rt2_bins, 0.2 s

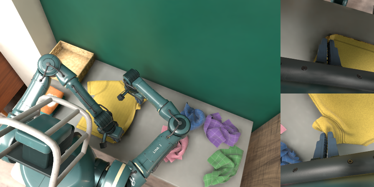R 478 -131 850, 2 -23 -97, 27 94 -22, 5. L 257 -101 816, 0 -24 -97, 1 97 -24, 4. Base. Camera -36 -297 1911, 46 15 -88, 39 -92 5

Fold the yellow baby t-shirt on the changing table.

0 128 145 134 116 130 153 240 128 135 130 113 128 128 255 128 128 128
